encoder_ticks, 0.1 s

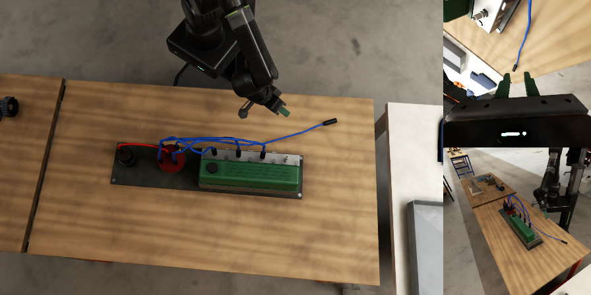R joints -65 27 95 43 44 48, 215 462 178, -29 50 -82, -26 -86 -44, 28. Torso joints 466. Base. Camera 759 653 1434, -24 -21 -95, -59 81 -4
1313,2360,3125,2534,2554,2591,28,466,0,0,2048

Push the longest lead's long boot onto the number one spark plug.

1260,2427,3065,2578,2569,2722,28,466,0,0,2048
